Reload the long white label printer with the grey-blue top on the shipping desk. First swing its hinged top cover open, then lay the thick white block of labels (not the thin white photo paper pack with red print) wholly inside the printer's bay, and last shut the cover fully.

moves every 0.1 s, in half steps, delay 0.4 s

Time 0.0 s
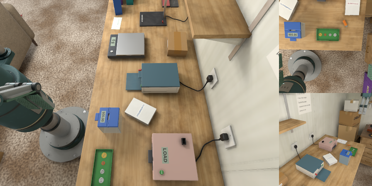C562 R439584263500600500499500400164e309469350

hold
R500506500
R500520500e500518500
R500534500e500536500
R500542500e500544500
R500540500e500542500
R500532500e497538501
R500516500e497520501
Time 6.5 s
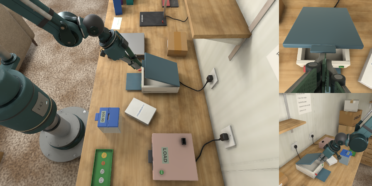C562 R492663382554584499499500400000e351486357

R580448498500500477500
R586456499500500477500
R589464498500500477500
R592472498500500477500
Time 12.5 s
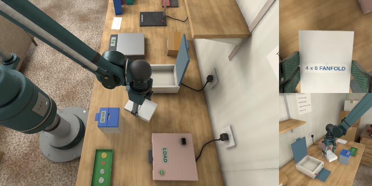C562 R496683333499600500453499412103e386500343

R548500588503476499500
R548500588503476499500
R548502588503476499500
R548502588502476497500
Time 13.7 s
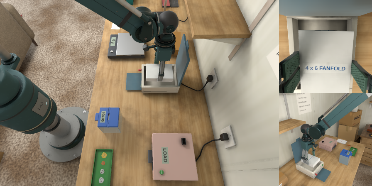C562 R523678383499600499499499400103e400510363

R503546499
R500542500
R500540500
R500534500
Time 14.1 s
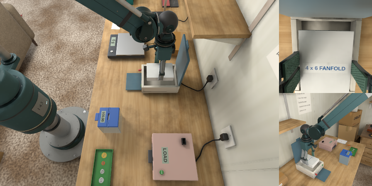C562 R523683383500600500499500400103e402511363

R500524500
R500518500500500500510
R500508500500500500508
hold
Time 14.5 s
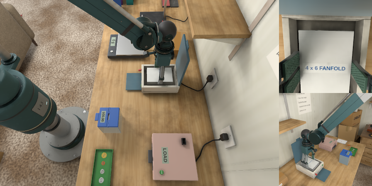C562 R523692383500600500499500400103e408516364

hold
hold
hold
hold
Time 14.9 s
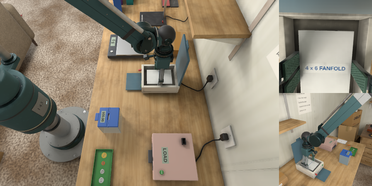C562 R523695383500600500499500400110e409517364

hold
R500472500
R500442500501500498460
R501418503501500494460
R507408504500500488460
R511404509499500478500
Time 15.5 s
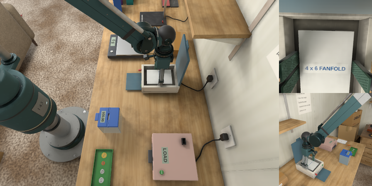C562 R523694383500600500499500400112e408516364

R518412513499500467460
R519422516499500462460
R519432516500500461460
R521436515500498461460
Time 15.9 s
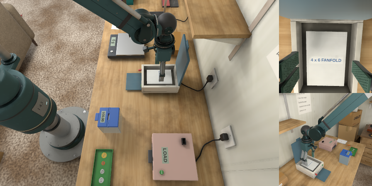C562 R524675384506600500499500400099e394505362

R519434516500498461460
R521434515500500461460
R520432514500500461460
R521434515500500461468
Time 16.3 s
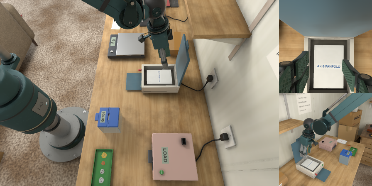C562 R529658387531595499499500400071e378496361

R520432517500500461500
R520434517500498461500
R520434514500498461500
R521436515500500461500
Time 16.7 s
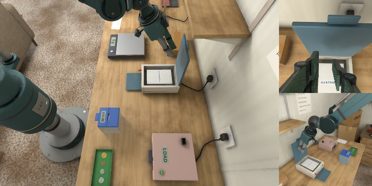C562 R534642391558581499499500400001e365491361

R528442516500500461500
R546464513499500467500
R565490508501500475500
R576520505500500484500
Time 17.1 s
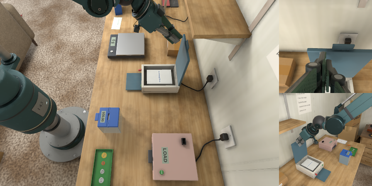C562 R538627394578563499499500400000e358488360

R570534499
R561534498
R543526497
R523516500
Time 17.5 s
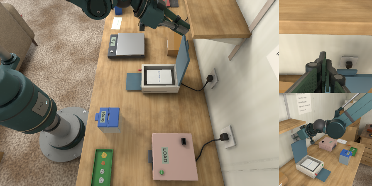C562 R549623396587548499499500400000e367492363

hold
hold
hold
hold
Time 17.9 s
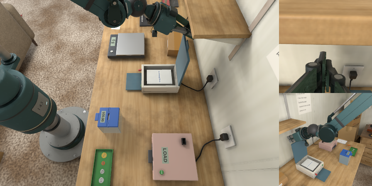C562 R561630396588547499499500400000e378497365

R478500501501500503500
R455500502
R433498500499500509500
R423504501500500516500
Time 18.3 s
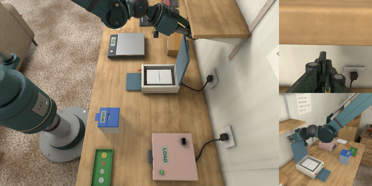C562 R561630396588547499499500400000e378497365

R411510502501500519500
R411520502500500523500
R412530500501500526500
R417540500501500526500
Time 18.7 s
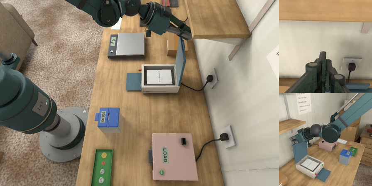C562 R547630396585552499499500400000e368492364

R423552501499498525500
R427560502501500526500
R434568501500500528500
R443574502499500530500
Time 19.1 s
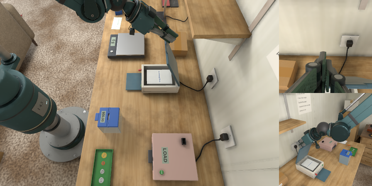C562 R528636396575566499499500400000e357488361

R453582501501500531500
R461586500502500529500
R469590501501500526500
R478588501500500521500
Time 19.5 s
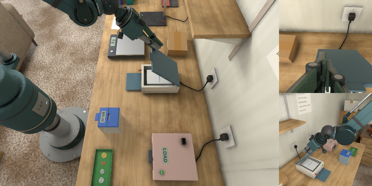C562 R513651397563578499499499400000e357488362

R487576499501500514500
R491560499
R496540500
R497522501
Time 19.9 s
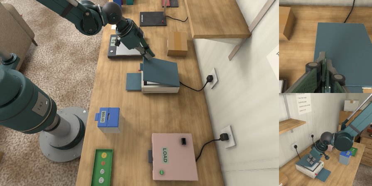C562 R506671397550587500499500400000e370493366

R500510500
R500506500
R500506500
R500504500
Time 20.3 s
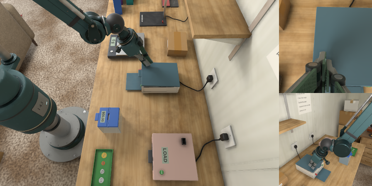C562 R504681397547588500499500400000e377497368

R500504500
R500504500
R500504500
R500504500
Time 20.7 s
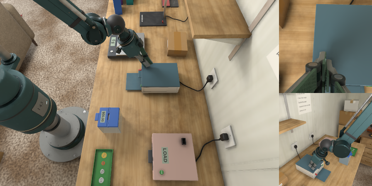C562 R504682397547588500499500400000e378497368

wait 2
R500480500500500500540
R496452500499500502540
R481428501498500511540
R468422502500500521540
